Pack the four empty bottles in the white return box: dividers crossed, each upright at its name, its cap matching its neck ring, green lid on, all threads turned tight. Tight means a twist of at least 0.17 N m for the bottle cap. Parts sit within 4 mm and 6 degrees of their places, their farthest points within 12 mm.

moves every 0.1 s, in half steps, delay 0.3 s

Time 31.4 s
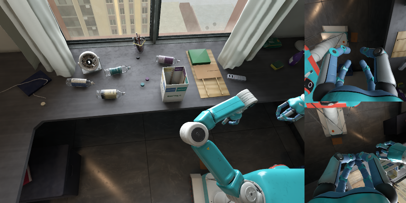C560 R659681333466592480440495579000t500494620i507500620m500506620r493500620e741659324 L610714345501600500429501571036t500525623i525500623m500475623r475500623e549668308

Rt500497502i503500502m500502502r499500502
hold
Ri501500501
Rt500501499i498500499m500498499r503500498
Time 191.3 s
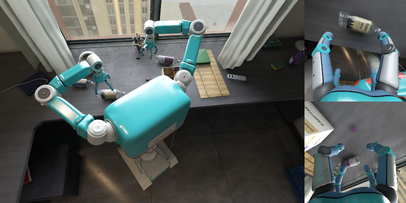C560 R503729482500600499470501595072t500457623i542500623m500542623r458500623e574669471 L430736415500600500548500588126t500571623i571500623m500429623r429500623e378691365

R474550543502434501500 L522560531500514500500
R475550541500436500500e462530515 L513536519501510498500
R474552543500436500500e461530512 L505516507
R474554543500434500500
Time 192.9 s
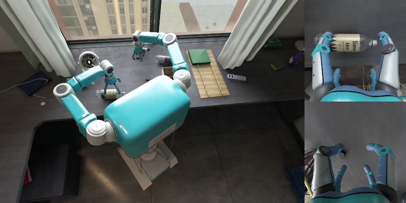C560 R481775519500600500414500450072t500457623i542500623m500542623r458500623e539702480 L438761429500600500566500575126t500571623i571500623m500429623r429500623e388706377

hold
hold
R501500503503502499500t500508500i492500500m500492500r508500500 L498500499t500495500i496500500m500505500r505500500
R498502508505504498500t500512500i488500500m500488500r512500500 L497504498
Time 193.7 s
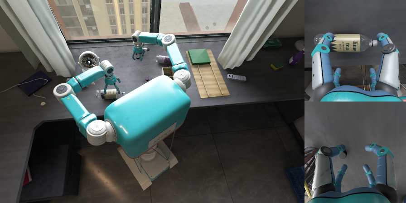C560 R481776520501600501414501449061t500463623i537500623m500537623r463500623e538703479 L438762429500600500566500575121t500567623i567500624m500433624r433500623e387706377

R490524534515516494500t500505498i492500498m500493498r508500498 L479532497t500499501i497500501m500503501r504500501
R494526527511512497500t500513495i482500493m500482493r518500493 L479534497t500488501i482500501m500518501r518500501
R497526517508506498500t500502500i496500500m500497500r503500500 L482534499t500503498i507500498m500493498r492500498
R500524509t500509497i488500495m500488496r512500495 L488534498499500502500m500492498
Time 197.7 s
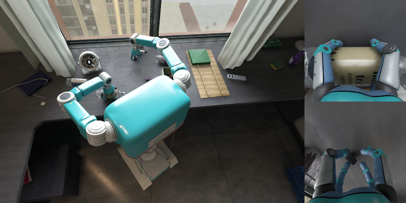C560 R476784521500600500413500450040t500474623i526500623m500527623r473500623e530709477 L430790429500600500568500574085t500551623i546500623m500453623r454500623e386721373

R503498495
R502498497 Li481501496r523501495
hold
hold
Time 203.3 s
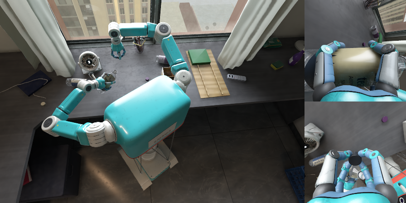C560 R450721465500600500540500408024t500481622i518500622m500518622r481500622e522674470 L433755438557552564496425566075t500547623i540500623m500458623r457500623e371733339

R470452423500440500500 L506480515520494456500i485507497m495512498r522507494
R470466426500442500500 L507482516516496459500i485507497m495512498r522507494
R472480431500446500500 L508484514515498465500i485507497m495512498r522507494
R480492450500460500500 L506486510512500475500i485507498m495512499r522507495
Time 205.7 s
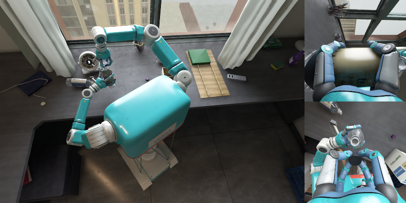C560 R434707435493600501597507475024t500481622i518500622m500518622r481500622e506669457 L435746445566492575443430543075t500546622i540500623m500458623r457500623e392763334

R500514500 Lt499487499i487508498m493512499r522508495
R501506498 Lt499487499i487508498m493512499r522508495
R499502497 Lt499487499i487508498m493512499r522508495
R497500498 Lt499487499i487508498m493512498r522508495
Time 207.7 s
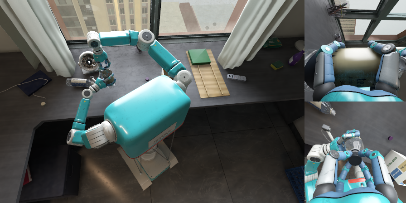C560 R430717440506600502597495475024t500481622i518500622m500518622r481500622e497674452 L435746445566491575443430543075t500546622i540500623m500458623r457500623e393764334

R501496498503512499500 Lt499487499i488508498m492511499r522508495
R501498498503532499500 Lt499487499i488508498m492511499r522508495
R501500498503556502500 Lt499487499i488508498m492511499r522508495
R504500497505576503500 Lt499487499i488508498m492511499r522508495
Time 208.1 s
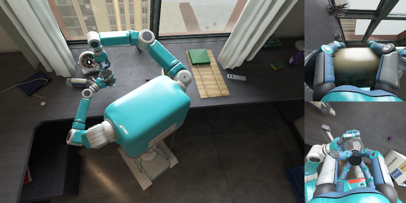C560 R430717440506600502597495475024t500481622i518500622m500518622r481500622e498675452 L435746445566492575443430543074t500546622i540500623m500459622r457500623e392763334

R504500497507588504500 Lt499488499i488508498m492511499r522508495
R502500497508592502500 Lt499488499i488508498m492511499r522508495
R502500497506594501500 Lt499488499i488508498m492511499r522508495
R502500497505594503500 Lt499488499i488508498m492511499r522508495
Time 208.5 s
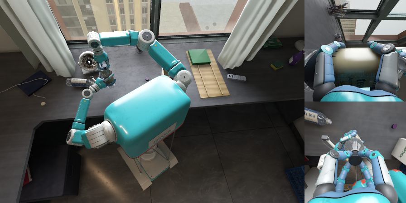C560 R431718440506600502580496440024t500481622i518500622m500518622r481500622e498674452 L436746445566492575443430543074t500545622i540500623m500458623r457500623e392763334

R503498499507594504500 Lt499488499i488508498m492511499r522508495
R504498497508592502500 Lt499488499i488508498m492511499r522508495
R502500497506592501500 Lt499488499i488508498m492511499r522508495
R500500496506592501500 Lt499488499i488508498m492511499r522508495
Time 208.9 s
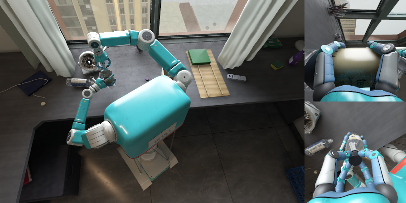C560 R430718439506600502523501403024t500481622i518500622m500518622r481500622e498674452 L436746445566492575443430543074t500545622i540500623m500458623r457500623e393764334

R502498497508594502500 Lt499488499i488508498m492511498r522508495
R502498497508594502500 Lt499488499i488508498m492511498r522508495
R501500498507592504500 Lt499488499i488508498m492511498r522508495
R501500498505592503500 Lt499488499i488508498m492511499r522508495
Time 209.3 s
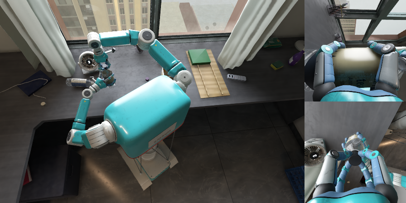C560 R430718439506600502456505410024t500481622i518500622m500518622r481500622e498673452 L436746445566492575443430542074t500545622i540500623m500458623r457500623e393764334

R501500498505594503500 L500496500t499488499i488508498m492511499r522508495
R501500498508594502500 Lt499488499i488508498m492511499r522508495
R501498498508592502500 Lt499488499i488508498m492511499r522508495
R499498497506592501500 Lt499488499i488508498m492511499r522507495
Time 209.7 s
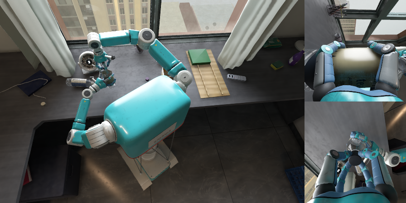C560 R430718439506600502409506460024t500481622i518500622m500518622r481500622e498672451 L435746445566491575443430542074t500545622i540500623m500458622r457500623e393764334

R501500498505594503500 Lt499488499i488508498m492511499r522507495
R501500498507594504500 Lt499488499i488508498m492511499r522507495
R501498498508592502500 Lt499488499i488508498m492511498r522507495
R501498498508592502500 Lt499488499i488508498m492511498r522507495
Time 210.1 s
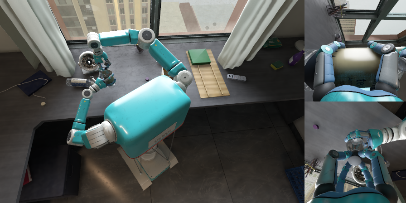C560 R430718439506600502404505528024t500481622i518500622m500518622r481500622e498670450 L435746445566491575443430542074t500545622i540500623m500458623r457500623e393764334

R501500498507594504500 Lt499488499i488508498m492511498r522507495
R503500499505594503500 Lt499488499i488508498m492511499r522507495
R502498501506592501500 Lt499488499i488508498m492511499r522507495
R500498500508592502500 Lt499488499i488508498m492511499r522507495
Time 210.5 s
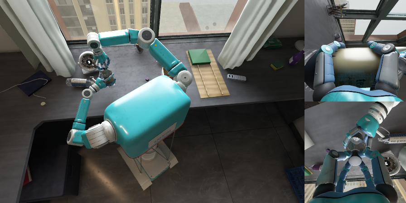C560 R430718439506600503445501583024t500481622i518500622m500518622r481500622e498669450 L435746445566491575443430542074t500545622i540500623m500458622r457500623e393764334

R501498498507594504500 Lt499488499i488508498m492511499r522507495
R503498499507594504500 Lt499488499i488508498m492511499r522507495
R503498499508590502500 Lt499488499i488508498m492511499r522507495
R503498499506576501500 Lt499488499i488508498m492511499r522507495
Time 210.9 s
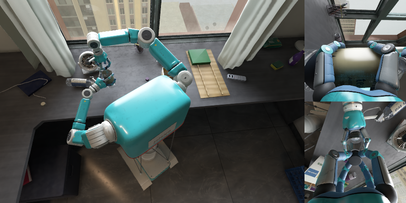C560 R430718440507600502511497599024t500481622i518500622m500518622r481500622e498667449 L435746445566491575443430543074t500545622i540500623m500458622r457500623e393764334

R503500499503560502500 Lt499488499i488508498m492511499r522507495
R503500499502534501500 Lt499488499i488508498m492511499r522507495
R501498498503512499500 Lt499488499i488508498m492511499r522507495
R501498498 Lt499488499i488508498m492511499r522507495
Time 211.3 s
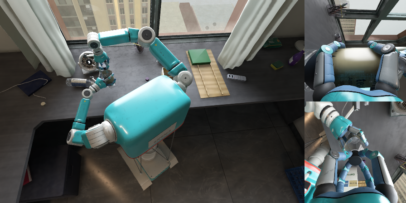C560 R430718440506600503569494572024t500481622i518500622m500518622r481500622e499665448 L435746445566491575443430543074t500545622i540500623m500458623r457500623e393764334

Lt499488499i488508498m492511498r522507495
Rt500518490i474500484m499474484r526500485 Lt499488499i488508498m492511498r522507495
Rt500507497i489500496m500489496r511500496 Lt499488499i488508498m492511499r522507495
Rt500499500i501500500m500501500r499500500 Lt499488499i488508498m492511499r522507495
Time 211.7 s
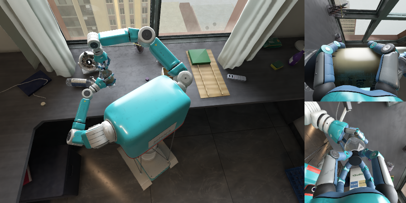C560 R430718440506600503579493561024t500481622i518500622m500518622r481500622e499665448 L435746445566492575443430543074t500545622i540500623m500458623r457500623e393764334

Rt500498500i502500500m500502500r498500500 Lt499488499i488508498m492511499r522507495
Rt500497500i502500500m500503500r497500500 Lt499488499i488508498m492511499r522507495
Rt500497500i503500500m500503500r497500500 Lt499488499i488508498m492511499r522507495
Rt500497500r497500500 Lt499488499i488508498m492511499r522507495
Ri504500500m500504500r497500500 Lt499488499i488508498m492511499r522507495
Rr497500500 Lt499488499i488508498m492511499r522507495
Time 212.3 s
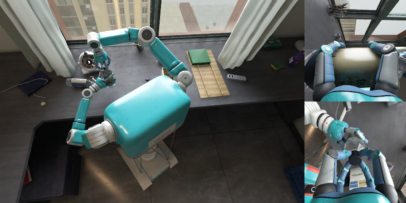C560 R430719440507600503579493561030t500478622i521500623m500521623r478500623e499665448 L435746445566492575443430543074t500545622i540500623m500458623r457500623e393763334

Rt500498501i503500500m500503500 Lt499488499i488508498m492511499r522507495
R501496498500498500500r498500500 Lt499488499i488508498m492511499r522507495
R501494498498478499500 Lt499488499i488508498m492511499r522507495
R502490497496454500500 Lt499488499i488508498m492511499r522507495
R504492497494424499500t500499500e502504505 Lt499488499i488508498m492511498r522507495
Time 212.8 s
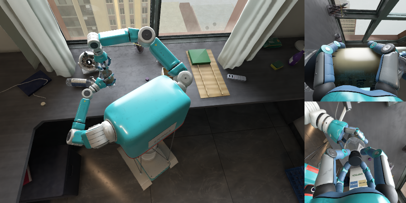C560 R430719440507600503579493561038t500475622i526500623m500526623r475500623e499665448 L435746445566492575443430543074t500545622i540500623m500458623r457500623e392763334

R503494499493400496500e500508504 Lt499488499i488508498m492511498r522507495
R501496498493388496500 Lt499488499i488508498m492511499r522507495
R501498498493386496500 Lt499488499i488508498m492511499r522507495
R501498498492386498500e498514508 Lt499488499i488508498m492511499r522507495
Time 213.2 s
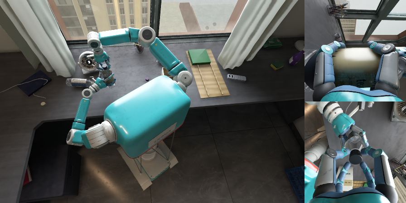C560 R431718440506600502546495589039t500474623i526500623m500526623r474500623e499666449 L435746445566492575443430543074t500545622i540500623m500459622r457500623e392763334

R501498498491386495500 Lt499488499i488508498m492511499r522507495
R501496498491386495500 Lt499488499i488508498m492511499r522507495
R501498498491386495500 Lt499488499i488508498m492511499r522507495
R501498498492386498500e499512506 Lt499488499i488508498m492511499r522507495
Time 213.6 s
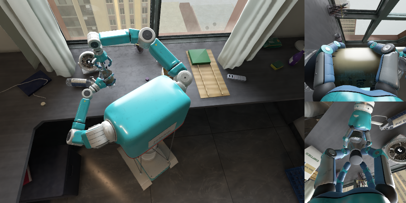C560 R430718440506600503464500593040t500473623i526500623m500526623r474500623e499669450 L435746445566492575443430543074t500545622i540500623m500458623r457500623e392763334

R501496498492386498500 Lt499488499i488508498m492511499r522507495
R501496498493386496500 Lt499488499i488508498m492511499r522507495
R501498498493384496500e495510502 Lt499488499i488508498m492511498r522507495
R501498498491384495500 Lt499488499i488508498m492511498r522507495
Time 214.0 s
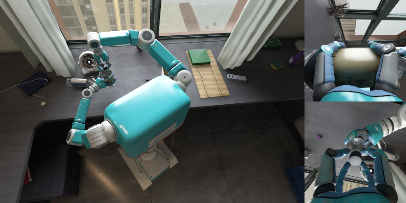C560 R430718440506600503406505534040t500473623i526500623m500526623r474500623e498673452 L435746445566492575443430543074t500545622i540500623m500458623r457500623e392763334

R503498499491386495500 Lt499488499i488508498m492511499r522507495
R501498498493386496500e499508502 Lt499488499i488508498m492511499r522507495
R501496498492386498500 Lt499488499i488508498m492511499r522507495
R502496497493386496500 Lt499488499i488508498m492511499r522507495
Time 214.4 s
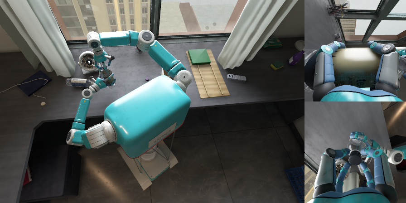C560 R430718440507600502413507450040t500473623i526500623m500526623r474500623e497675452 L435746445566492575443430543073t500545622i540500623m500459622r457500623e392763334

R501498498493386496500 Lt499488499i488508498m492511499r522507495
R501498498491384495500e496508500 Lt499488499i488508498m492511499r522507495
R501496498491384495500 Lt499488499i488508498m492511499r522507495
R501498498492386498500e502496501 Lt499488499i488508498m492511499r522507495
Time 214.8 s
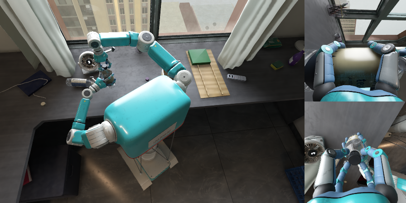C560 R431718440506600503480504402040t500473623i526500623m500526623r474500623e497677453 L435746445566492575443430543074t500545622i540500623m500458623r457500623e392763334

R501498498492388498500e504490500 Lt499488499i488508498m492511499r522507495
R503496499495406497500 Lt499488499i488508498m492511498r522507495
R501496498495432497500 Lt499488499i488508498m492511498r522507495
R501498498497462498500 Lt499488499i488508498m492511499r522507495
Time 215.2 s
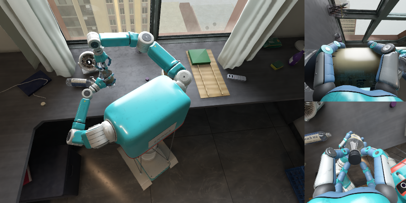C560 R430718440506600502561498421040t500473623i526500623m500526623r474500623e497678453 L435746445566492575443430543074t500545622i540500623m500458623r457500623e392763334

Lt499488499i488508498m492511499r522507495
Lt499488499i488508498m492511499r522507495
Lt499488499i488508498m492511499r522507495
Rt500503500i497500500m500497500r503500500 Lt499488499i488508498m492511499r522507495
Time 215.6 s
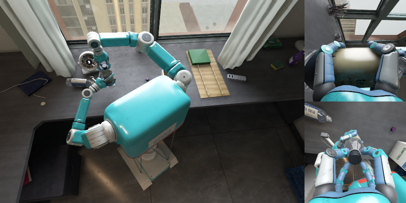C560 R430718440507600502589495454040t500473623i526500623m500526623r474500623e497678453 L435746445566492575443430543074t500545622i540500623m500458622r457500623e392763334

Rt500504500i496500500m500495500r504500500 Lt499488499i488508498m492511499r522507495
Rt500504500i496500500r504500500 Lt499488499i488508498m492511499r522507495
Rt500504500i495500500m500495500r504500500 Lt499488499i488508498m492511499r522507495
Rt500504500i496500500m500495500r504500500 Lt499488499i488508498m492511498r522507495
Rt500504500i495500500m500495500r504500500 Lt499488499i488508498m492511498r522507495
Rt500499500i499500500m500495500r504500500 Lt499488499i488508498m492511499r522507495
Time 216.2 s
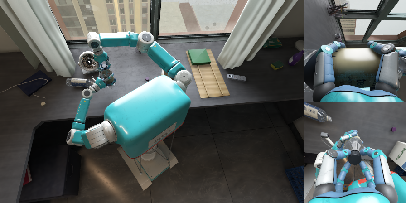C560 R431718440507600502588495454033t500477623i523500623m500523623r477500623e497678453 L435746445566492575443430543074t500545622i540500623m500458623r457500623e392763334

Rt500505498i493500497m500493497r506500497 Lt499488499i488508498m492511499r522507495
Rt500516492i478500488m500478487r521500488 Lt499488499i488508498m492511499r522507495
Rt500525485i467500477m500468476r532500478 Lt499488499i488508498m492511499r522507495
Rt500527483i465500474m500465473r534500475 Lt499488499i488508498m492511499r522507495
R501496498m500466475 Lt499488499i488508498m492511499r522507495
Ri466500475m500467475r533500476 Lt499488499i488508498m492511499r522507495
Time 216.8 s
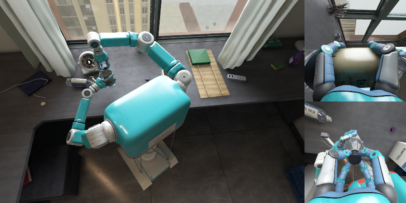C560 R431718440507600502588495454025t500479623i519500623m500518623r481500622e497678453 L435746445566492575443430543074t500545622i540500623m500458623r457500623e392763334

Lt499488499i488508498m492511498r522507495
R501496498500502500500 Lt499488499i489508498m492511498r522507495
R501496498502518501500 Lt499488499i489508498m492511498r522507495
R501496498503542502500e503492499 Lt499488499i488508498m492511499r522507495
R501496498505570503500 Lt499488499i489508498m492511499r522507495
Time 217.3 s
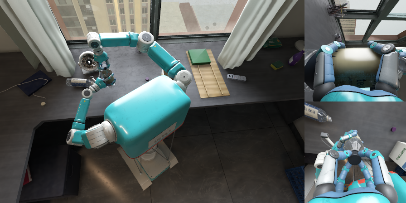C560 R430718440507600502588495453024t500480622i518500622m500517622r481500622e497678453 L435746445566492575443430543074t500545622i540500623m500459622r457500623e392763334

R501496498507594504500 Lt499488499i489508498m492511499r522507495
R501496498507604504500e504486497 Lt499488499i489508498m492511499r522507495
R501496498508606502500 Lt499488499i489508498m492511499r522507495
R503496499508606502500 Lt499488499i489508498m492511499r522507495
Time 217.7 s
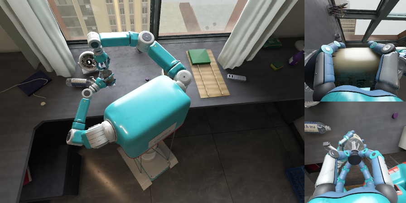C560 R430718439506600503564498423024t500480622i518500622m500517622r482500622e497677453 L435746445566492575443430543074t500545622i540500622m500459622r457500623e392763334

R501496498507606504500 Lt499488499i489508498m492511499r522507495
R503496499507606504500e504486497 Lt499488499i489508498m492511499r522507495
R503496499508608502500i466499476m500468477r533499477 Lt499488499i489508498m492511499r522507495
R501496498510606503500i466499476r533499477 Lt499488499i489508498m492511499r522507495
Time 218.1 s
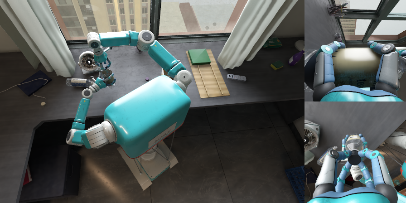C560 R430718439507600502490503401023t500480622i518500622m500516622r481500622e497675452 L435746445566492575443430543074t500545622i540500622m500459623r457500623e392763334

R501496498510606503500i466499476r533499477 Lt499488499i489508498m492511499r522507495
R503496499507606504500i466499476r533499477e500484496 Lt499488499i489508498m492511499r522507495
R503496499507608504500i467498476r533498477 Lt499488499i489508498m492511498r522507495
R503496499508608502500i467498476r533498477 Lt499488499i489508498m492511498r522507495
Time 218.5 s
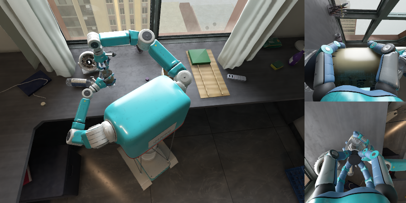C560 R430718439506600503422507438023t500480622i518500622m500516622r481500622e498673452 L436746445566492575443430543073t500545622i540500622m500459623r457500623e392763334

R503496499508606502500i467498476r533498476e502484492 Lt499488499i489508498m492511499r522507495
R503496499508606502500i467498476r533498476 Lt499488499i489508498m492510499r522507495
R504496497508606502500i467498476r533498476 Lt499488499i489508498m492510499r522507495
R504496497508606502500i467498476r533498476e500482491 Lt499488499i489508498m492511499r522507495
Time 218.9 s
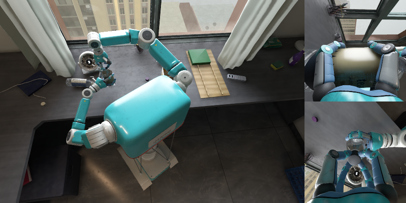C560 R430718440506600502401506513023t500480622i518500622m500516622r481500622e498671451 L436746445566492575443430543073t500545622i540500622m500459622r457500623e392763334

R502496497508606502500i467498476r534498476 Lt499488499i489508498m492511499r522507495
R502496497508606502500i467498476r534498476 Lt499488499i489508498m492511499r522507495
R502498497508606502500i467498477r534498476 Lt499488499i489508498m492511499r522507495
R504496497508606502500i467498477r534498476e501480487 Lt499488499i489508498m492511498r522507495
